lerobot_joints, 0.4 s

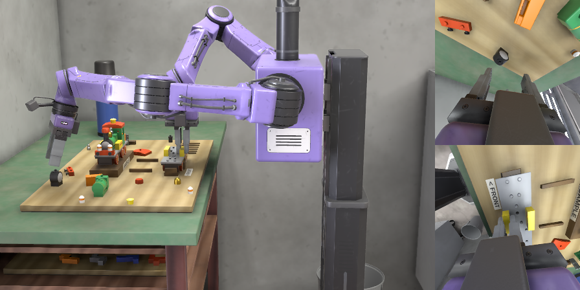R joints 131 30 55 127 -46 -73 9, 357 -78 77, 1 0 -100, 100 4 1, 12. L joints 97 18 82 60 -67 -99 -80, 675 135 103, 26 13 -96, -45 89 0, 66. Torso joints 706. Base. Camera 52 1684 526, 11 -96 -24, -99 -11 -2
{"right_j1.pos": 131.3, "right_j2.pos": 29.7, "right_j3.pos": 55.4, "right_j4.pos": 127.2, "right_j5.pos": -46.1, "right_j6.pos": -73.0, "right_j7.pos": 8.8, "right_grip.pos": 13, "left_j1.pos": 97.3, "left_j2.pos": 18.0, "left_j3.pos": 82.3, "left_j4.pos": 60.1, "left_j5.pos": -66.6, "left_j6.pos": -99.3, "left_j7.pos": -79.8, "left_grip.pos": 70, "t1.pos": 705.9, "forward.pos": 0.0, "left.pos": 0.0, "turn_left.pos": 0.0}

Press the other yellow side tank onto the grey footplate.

{"right_j1.pos": 131.0, "right_j2.pos": 29.8, "right_j3.pos": 55.1, "right_j4.pos": 127.1, "right_j5.pos": -46.0, "right_j6.pos": -72.9, "right_j7.pos": 8.3, "right_grip.pos": 0, "left_j1.pos": 94.9, "left_j2.pos": -2.3, "left_j3.pos": 81.9, "left_j4.pos": 41.0, "left_j5.pos": -66.0, "left_j6.pos": -99.1, "left_j7.pos": -78.7, "left_grip.pos": 70, "t1.pos": 704.8, "forward.pos": 0.2, "left.pos": 0.0, "turn_left.pos": 0.0}
